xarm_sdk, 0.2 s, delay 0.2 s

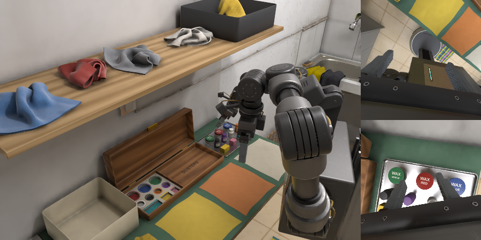R 499 -547 96, 47 0 -88, 0 -100 0, 62. L 274 157 456, 0 0 -100, 1 -100 0, 110. Base. Camera 188 1018 1060, 28 -81 -52, -95 -33 0
right.set_servo_cartesian([499.4, -546.9, 96.0, -179.8, -28.2, 0.1])
right.set_gripper_position(481)
left.set_servo_cartesian([273.8, 156.8, 455.7, 179.8, 0.0, 0.3])
left.set_gripper_position(850)
base.move(0.0, 0.0, 0.0)

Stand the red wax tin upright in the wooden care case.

right.set_servo_cartesian([498.9, -548.6, 91.9, -179.9, -28.2, 0.1])
left.set_servo_cartesian([274.7, 156.4, 455.5, 179.8, 0.1, 0.3])
